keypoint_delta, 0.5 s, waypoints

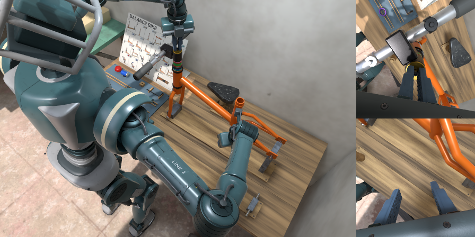R 192 847 481, -6 93 36, 98 0 17, 54. L -2 647 792, 0 100 0, 98 0 19, 9. Base. Camera 1106, 0 82 57, 100 0 0

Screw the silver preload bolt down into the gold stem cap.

R500500500 L499500499482500479514500521 B500500500
